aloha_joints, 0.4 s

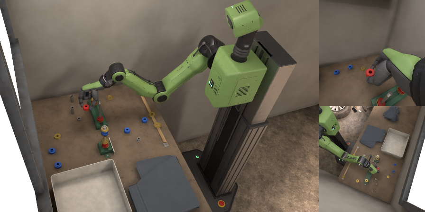R joints 36 4 99 -89 46, 661 -175 987, 30 37 -88, 79 -61 1, 14, tips 15 28 124, 16 68 125, 6 45 63, -10 43 56. Torso joints 687. Base. Camera 811 847 2109, -31 -61 -73, -93 34 11
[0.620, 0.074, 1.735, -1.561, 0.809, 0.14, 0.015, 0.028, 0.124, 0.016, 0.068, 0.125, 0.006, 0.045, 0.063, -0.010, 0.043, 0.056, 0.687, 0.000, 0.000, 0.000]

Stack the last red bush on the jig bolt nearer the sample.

[0.537, 0.152, 2.016, -1.763, 0.914, 0.00, 0.016, 0.037, 0.122, 0.017, 0.058, 0.123, 0.006, 0.044, 0.063, -0.010, 0.043, 0.056, 0.687, 0.000, 0.000, 0.000]
